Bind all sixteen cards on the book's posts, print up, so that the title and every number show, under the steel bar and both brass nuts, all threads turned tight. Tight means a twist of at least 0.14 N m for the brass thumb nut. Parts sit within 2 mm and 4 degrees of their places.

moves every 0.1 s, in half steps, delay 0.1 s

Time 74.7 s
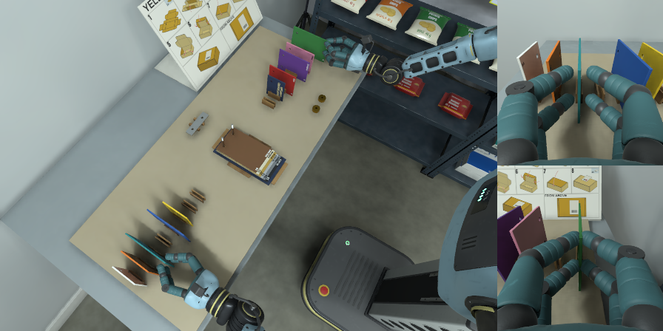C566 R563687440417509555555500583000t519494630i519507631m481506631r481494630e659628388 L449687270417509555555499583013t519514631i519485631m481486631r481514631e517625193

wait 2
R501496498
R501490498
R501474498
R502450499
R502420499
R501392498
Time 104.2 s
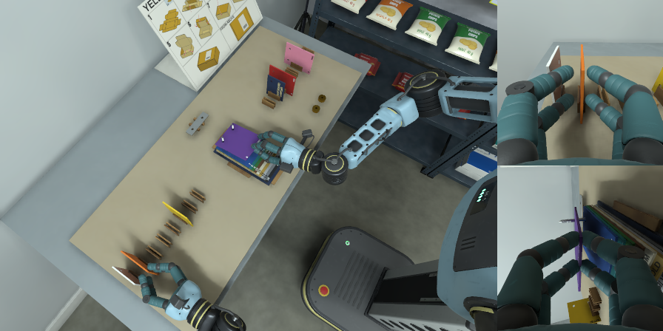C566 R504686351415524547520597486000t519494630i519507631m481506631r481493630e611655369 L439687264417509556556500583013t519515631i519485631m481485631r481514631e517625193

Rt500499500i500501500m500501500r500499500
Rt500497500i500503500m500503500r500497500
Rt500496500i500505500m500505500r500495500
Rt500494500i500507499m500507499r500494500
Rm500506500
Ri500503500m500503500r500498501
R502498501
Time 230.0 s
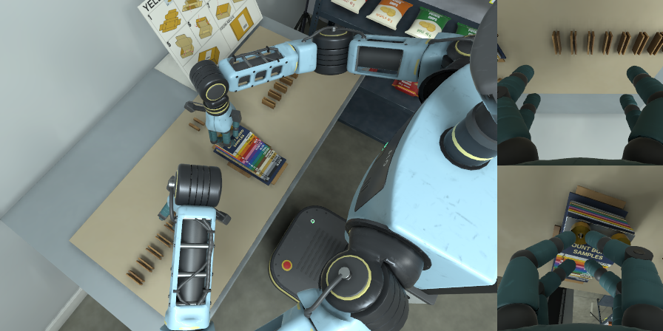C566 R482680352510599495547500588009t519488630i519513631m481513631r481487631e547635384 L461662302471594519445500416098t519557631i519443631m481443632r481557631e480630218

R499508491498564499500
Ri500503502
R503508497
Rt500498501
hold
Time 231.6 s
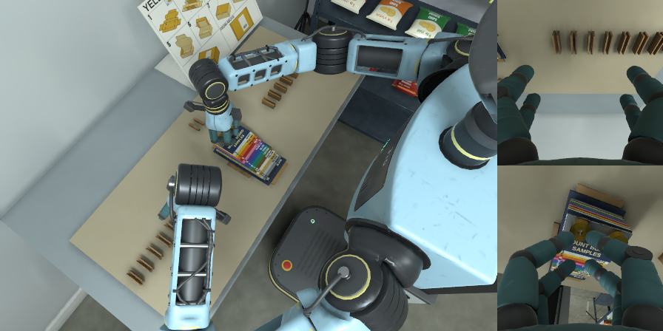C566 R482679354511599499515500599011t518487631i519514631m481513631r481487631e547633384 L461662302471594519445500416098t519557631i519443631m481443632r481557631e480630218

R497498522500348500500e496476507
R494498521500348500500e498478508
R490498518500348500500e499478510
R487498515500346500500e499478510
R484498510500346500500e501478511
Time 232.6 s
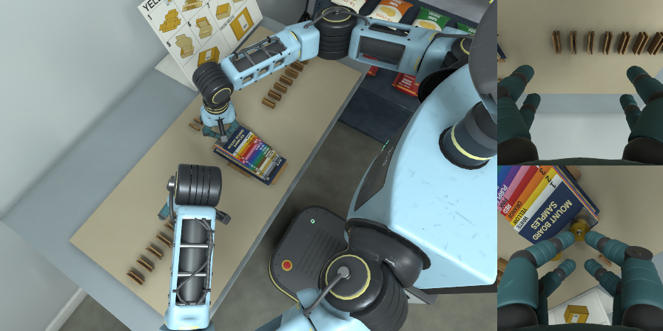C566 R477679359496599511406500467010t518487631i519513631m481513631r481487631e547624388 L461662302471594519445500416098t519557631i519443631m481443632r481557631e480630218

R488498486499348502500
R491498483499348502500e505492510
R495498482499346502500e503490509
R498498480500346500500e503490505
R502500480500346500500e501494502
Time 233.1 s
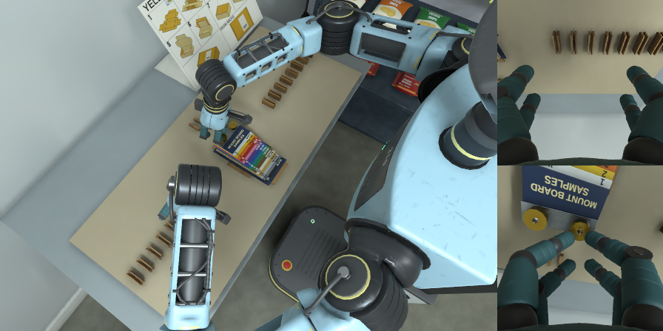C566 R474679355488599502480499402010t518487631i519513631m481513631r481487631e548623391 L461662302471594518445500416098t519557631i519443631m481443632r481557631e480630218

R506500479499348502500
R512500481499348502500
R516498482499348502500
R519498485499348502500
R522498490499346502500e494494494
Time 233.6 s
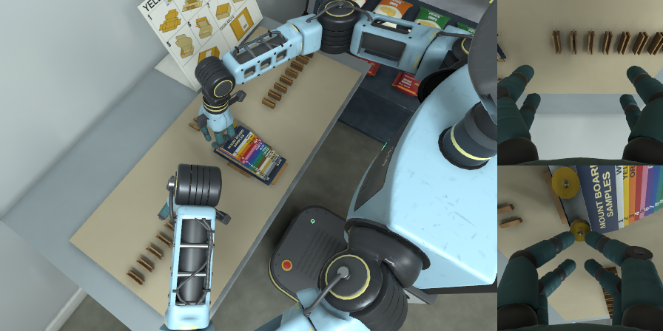C566 R475679351492599491574500432010t518487631i519513631m481513631r481487631e548622391 L461662302471594518445500416098t519557631i519443631m481443632r481557631e480630218

R523498492499354502500
R520498498500374500500
R517502499500402500500
R511510499500438500500
R506518500500476500500
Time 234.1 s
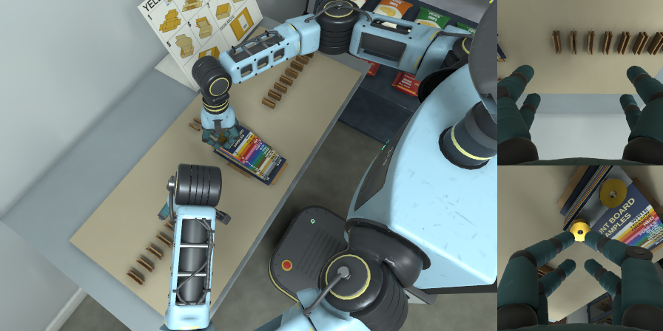C566 R479679350502599488599500512010t518487631i519513631m481513631r481487631e547622390 L461662302471594518445500416098t519557631i519443631m481443632r481557631e480630218

R500516500499516502500
R496510501500554500500
R489508503500594500500i500501501
R486508506500624500500i500503501e505504506
R483508509500642500500t500502499i500498499m500496498r500505498e508500509
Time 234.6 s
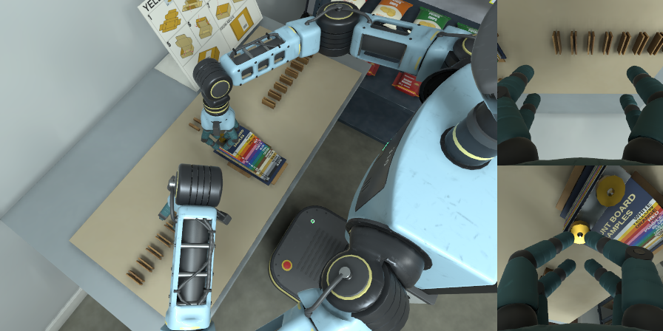C566 R478680350499599488599500490010t518487631i519512630m481513631r481487631e547623390 L461662302471594519445500416098t519557631i519443631m481443632r481557631e480630218

R484508512500652500500t500505498i500493497m500491496r500510496
R487510515498654501500t501509497i500487495m500486494r500515494
R490510518498656501500t501510496i500485494m500486494r500514493
R494512521498656501500i500485494r500511495
R497514522498654499500t500508497m500491496r500509496
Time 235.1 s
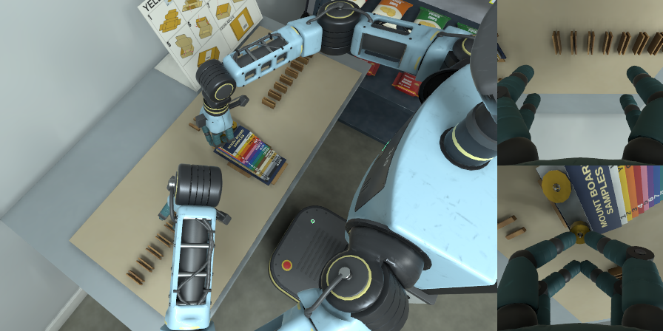C566 R474680353489599496536500407008t518488630i519512629m481506628r481494628e548623391 L461662302471594519445500416098t519557631i519443631m481443632r481557631e480630218

R504514522500654500500i500486495r500508496e498512493
R508516523500654500500e496508493
R511518520500656500500
R515520519499656502500i500487495m500492496
R518520516499656502500t501507498
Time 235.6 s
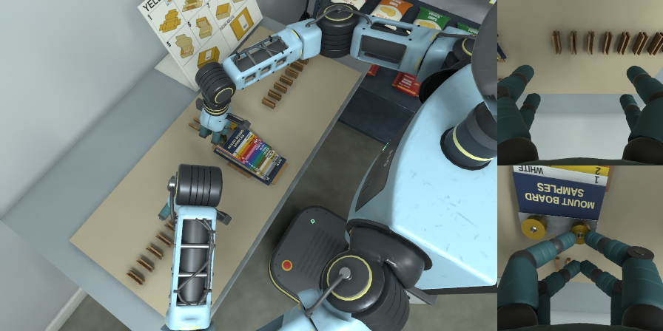C566 R474680357490599506447500415008t518488630i519512629m481506628r481494628e548624390 L461662302471594519445500416098t519557631i519443631m481443632r481557631e480630218

R521522513502656501500t501508497
R522522509502656501500i500486495m500491496e496520486
R524522503502656501500e496520486
R525522499502656501500t501509497i500485494m500490495r500510495e498522487
R525522495502656499500t501510496i500484493m500489494r500511494e498524485
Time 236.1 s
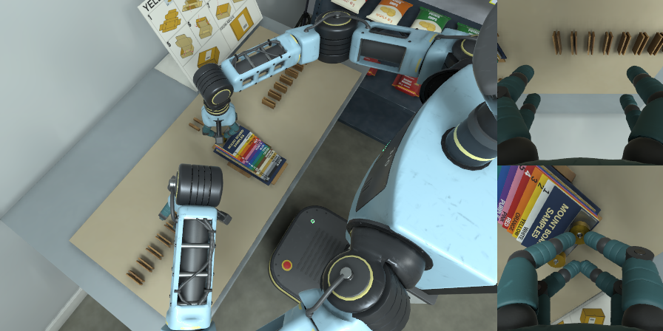C566 R479681359500599510401499512008t518488629i519512629m481506628r481494628e547627387 L461662302471594519445500416098t519557631i519443631m481443632r481557631e480630218

R522522490502654499500i500483493m500488494r500512494
R519522487501654496500t500511496
R516522482501654496500t500512496i500482492m500487493r500513493
R512522481501656496500i500481491m500486492r500514492
R509522478501656496500i500481492m500486493e502530486
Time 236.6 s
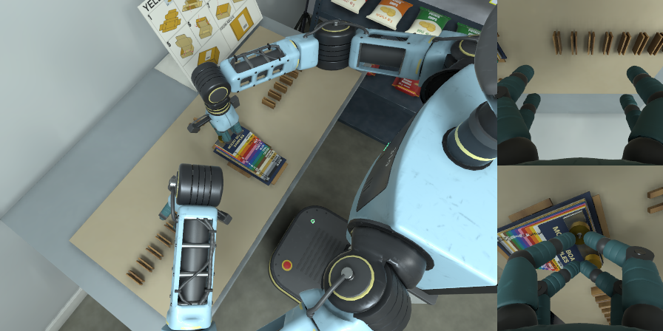C566 R482681356509600504459500591008t517488629i519512629m481506628r481494628e547632385 L461662302471594518445500416098t519557631i519443631m481443632r481557631e480630218

R505522478501656496500m500487493r500513493
R500522479499656496500i500482492
R498522480499650496500
R497522482497630495500t502510496i500483493m500488494r500512494
R498522487497600495500i500484493m500489494r500511494
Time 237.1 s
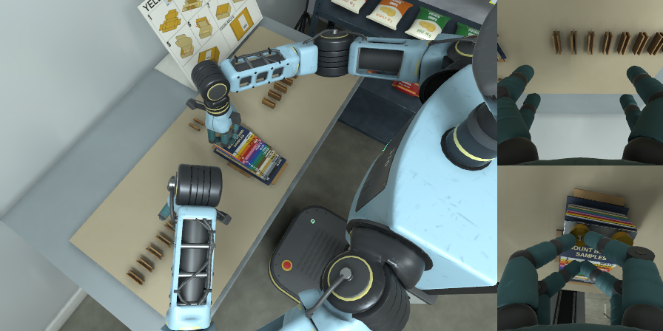C566 R482681353508600495547501588008t516488629i519512629m481506628r481495628e548635384 L461662302471594519445500416098t519557631i519443631m481443632r481557631e480630218

R500522492497564495500i500484494m500489495
Ri500484494
Ri500483493m500488494r500512494
hold
hold
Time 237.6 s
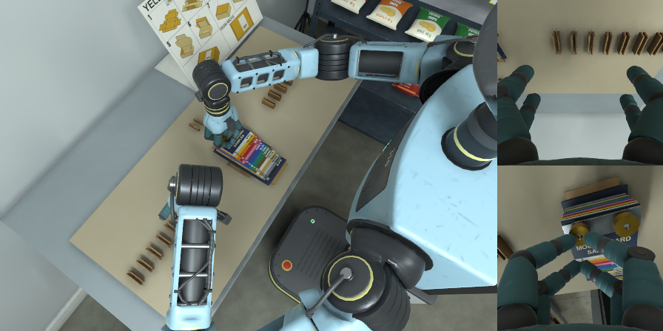C566 R481681351506599492574501567007t516488629i519512629m481506628r481495628e548638383 L461662302471594519445500416098t519557631i519443631m481443632r481557631e480630218

hold
R504494499i500484494m500489494r500511494
R508470502t502502499i500494498m500499498r500501498e498484508
R528448519t502490501i500509501m500515502r500485502
R550432541499504498500t501482502i500518502m500524503r500476503
R581442563t501482502i500520503e554490575
R599460579e575480596
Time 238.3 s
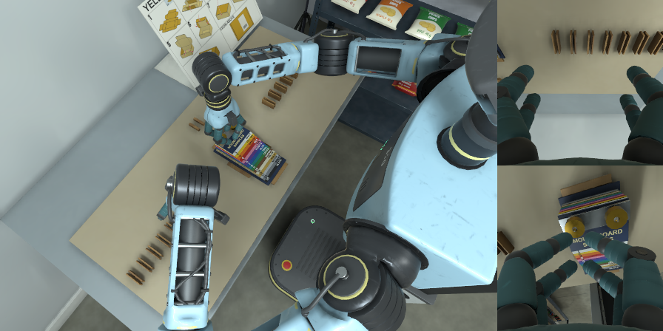C566 R483675353507599491575500566019t518481630i519516629m481515630r481485630e550636386 L460663302471594519445500416098t519557631i519443631m481443632r481557631e480630218

R608474590e592462608
R612480593e606454606
R615480594e612460591
R617480595e620458581
R618480593e624462567
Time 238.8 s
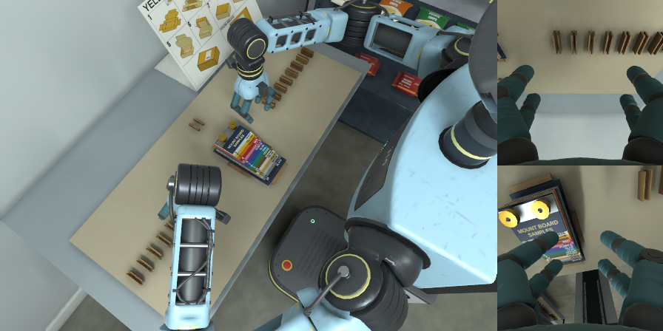C566 R503669370507599491575501566043t519470631i519529631m481529631r481471631e567631406 L461662302471594519445500416098t519557631i519443631m481443632r481557631e480630218

R616482592
R612482591
R607482587
R594484575
R577486561
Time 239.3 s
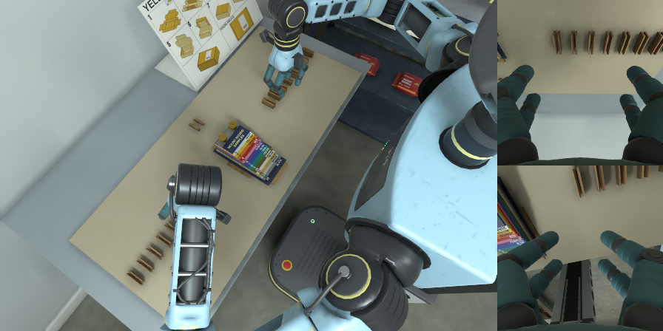C566 R524666388507599491575501566044t519470631i519529631m481530631r481470631e592625417 L461662302471594519445500416098t519557631i519443631m481443632r481557631e480630218

R550492541
hold
R512498508
hold
hold
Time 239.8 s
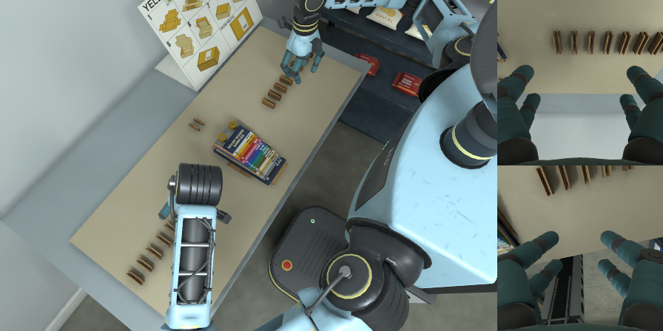C566 R534664396508599491575500566044t519470631i519529631m481530631r481470631e603622418 L461662302471594518445500416098t519557631i519443631m481443632r481557631e480630218

hold
hold
hold
R501500498
hold
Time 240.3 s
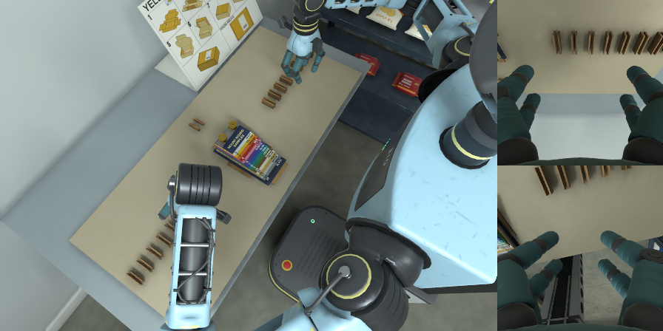C566 R534664396508599491575500566044t519470631i519529631m481530631r481470631e603622418 L461662302471594518445500416098t519557631i519443631m481443632r481557631e480630218

hold
R501500498
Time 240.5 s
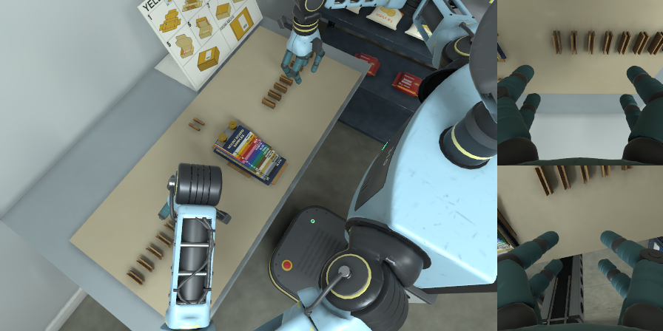C566 R534664396508599491575500566044t519470631i519529631m481530631r481470631e603622418 L461662302471594518445500416098t519557631i519443631m481443632r481557631e480630218

done
